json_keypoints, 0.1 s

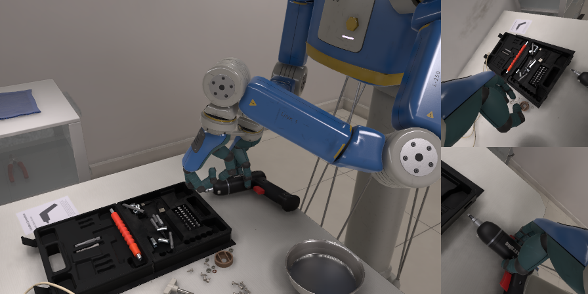R 343 -43 24, 2 40 -92, -5 -92 -40, 38, tips 15 19 124, 21 72 125, 4 73 125. L 492 140 167, -44 3 -90, -89 13 44, 5, tips 18 -32 106, 18 -62 108, 6 -43 74. Base. Camera 758 751 620, -35 -80 -48, -91 40 0
{"right": {"points": [341.3, -90.9, 133.9, 344.6, -16.4, 35.5, 341.9, -69.8, 12.2], "thumb": [15.0, 19.1, 124.2], "index": [20.8, 72.1, 125.0], "middle": [3.9, 72.7, 125.2]}, "left": {"points": [544.8, 135.8, 274.7, 481.2, 141.4, 172.3, 503.7, 138.0, 161.3], "thumb": [17.6, -32.2, 106.3], "index": [18.2, -61.7, 107.9], "middle": [5.8, -43.2, 74.1]}, "base": [0.0, 0.0, 0.000]}

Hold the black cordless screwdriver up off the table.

{"right": {"points": [341.8, -93.9, 141.0, 344.0, -24.3, 40.8, 342.3, -63.8, 22.8], "thumb": [17.5, 47.4, 116.3], "index": [20.3, 54.3, 120.2], "middle": [4.2, 62.9, 122.4]}, "left": {"points": [545.0, 136.1, 274.6, 481.3, 141.7, 172.3, 504.0, 138.3, 161.1], "thumb": [17.6, -32.0, 106.4], "index": [18.1, -61.9, 108.0], "middle": [5.7, -43.2, 74.2]}, "base": [-0.1, -0.1, 0.000]}
